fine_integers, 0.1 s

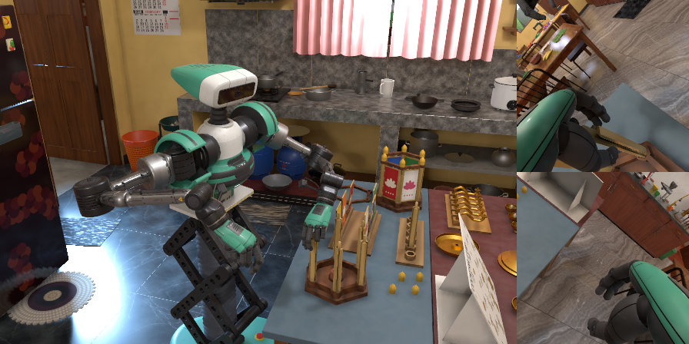R 397 -401 331, 0 0 -100, 96 26 0, 34, tips 15 22 124, 24 71 125, 6 71 125, -10 40 66, -21 39 60. L 400 -11 191, 4 -7 -100, 0 100 -7, 36, tips 15 -21 124, 23 -72 126, 6 -73 126, -10 -41 66, -22 -39 60. Base. Camera 982 -1200 1031, -51 76 -40, 84 55 -2
39671,-40053,33091,-19071,-24951,74,3397,1543,2223,12411,2355,7089,12533,617,7150,12541,-988,4007,6623,-2124,3911,5976,40023,-1136,19057,-50,30997,-1111,3611,1503,-2133,12437,2329,-7220,12563,587,-7267,12572,-969,-4055,6595,-2164,-3911,5977,0,0,0

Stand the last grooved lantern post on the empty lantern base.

39667,-40045,33094,-19070,-24950,77,3467,1544,2205,12412,2358,7084,12535,620,7154,12538,-992,3996,6643,-2052,3899,5922,39969,-1069,20026,-52,30998,-1108,3743,1503,-2033,12437,2313,-7281,12561,573,-7297,12626,-973,-4080,6608,-2130,-3857,5907,-1,-5,0
